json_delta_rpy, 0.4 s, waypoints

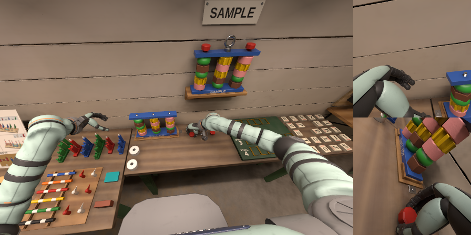R 497 -144 17, 0 0 -100, 65 76 0, 28, tips 13 16 105, 18 57 106, 3 57 106. L 466 282 211, 21 -54 -82, -93 -36 0, 60, tips 13 -3 105, 18 -76 106, 4 -76 105. Base. Head -6 46. Camera 89 -8 634, 67 -7 -74, -10 -99 0

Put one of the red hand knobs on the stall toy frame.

{"right": {"position": {"x": -1.8, "y": 1.4, "z": 6.8}, "rotation": {"roll": 0.1, "pitch": -0.1, "yaw": -0.1}, "grip": 0.13, "thumb": {"thumb_x": 1.9, "thumb_y": 24.3, "thumb_z": -6.8}, "index": {"index_x": -0.9, "index_y": -13.7, "index_z": -4.5}, "middle": {"middle_x": 1.0, "middle_y": -6.0, "middle_z": -3.3}}, "left": {"position": {"x": 0.0, "y": -0.1, "z": 0.0}, "grip": 0.76, "thumb": {"thumb_x": 0.1, "thumb_y": 0.1, "thumb_z": 0.0}, "index": {"index_x": 0.0, "index_y": -0.5, "index_z": 0.0}}, "base": {"forward": -0.1, "left": -0.1, "turn_left": 0.0}}
